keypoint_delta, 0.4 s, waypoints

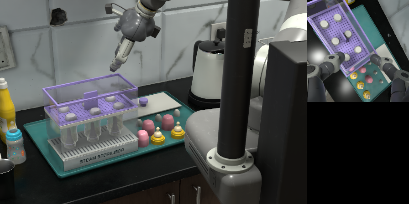R -101 553 1421, -45 86 25, 11 -22 97, 54, tips 0 -40 176, 30 124 157, 0 37 178, -30 122 159. Base. Camera 874, 0 44 90, 100 -1 0

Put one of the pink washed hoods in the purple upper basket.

R556494535494491465456495456t500501500i500500500m500500500r500503497 B500500500
